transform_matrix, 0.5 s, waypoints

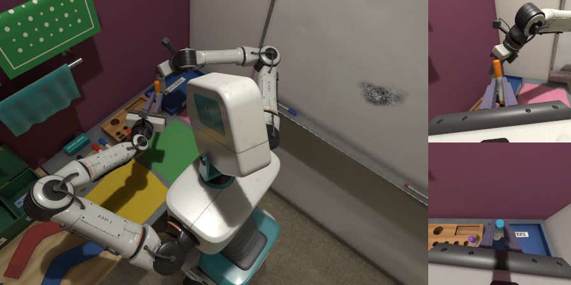R 596 -287 955, 70 -10 -71, -14 -99 0, 23. L 468 -147 997, 51 -84 -19, -86 -52 0, 17. Base. Camera -83 300 1799, 27 -46 -85, -78 -62 8
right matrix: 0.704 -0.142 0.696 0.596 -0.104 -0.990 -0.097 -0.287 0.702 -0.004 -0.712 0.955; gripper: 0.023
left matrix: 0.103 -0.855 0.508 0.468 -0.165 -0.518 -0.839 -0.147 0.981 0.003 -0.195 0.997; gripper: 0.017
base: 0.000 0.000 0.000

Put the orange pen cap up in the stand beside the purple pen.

right matrix: 0.704 -0.142 0.696 0.596 -0.104 -0.990 -0.097 -0.287 0.703 -0.004 -0.711 0.955; gripper: 0.000
left matrix: 0.003 -0.640 0.769 0.505 0.005 -0.769 -0.640 -0.093 1.000 0.006 0.001 0.985; gripper: 0.000
